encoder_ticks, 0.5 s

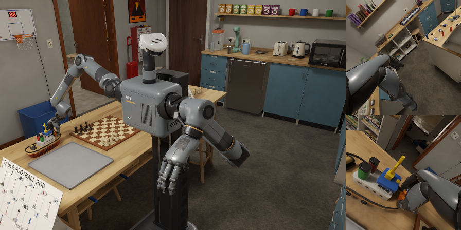R joints 25 117 -93 87 -118 15 -76, 205 -739 76, 2 0 -100, 18 -98 1, 24, tips 17 25 124, 25 66 125, 6 65 124, -14 43 56. L joints -3 62 43 132 74 -103 20, 418 440 404, 0 0 -100, -100 0 0, 96, tips 17 13 122, 29 -106 123, 6 -107 125, -18 -107 121. Torso joints 714. Base. Camera 938 838 914, -72 -56 -42, -62 79 0
2330,3385,989,3042,702,2219,1183,24,17,25,124,25,66,125,6,65,124,-14,43,56,2010,2748,2533,3548,2885,876,2277,96,17,13,122,29,-106,123,6,-107,125,-18,-107,121,714,0,0,2048

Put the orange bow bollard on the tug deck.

2330,3373,986,3035,679,2217,1213,10,19,38,121,24,58,123,6,61,122,-13,43,56,2010,2748,2533,3548,2885,876,2277,96,17,13,122,29,-106,123,6,-107,125,-18,-107,121,714,0,0,2048
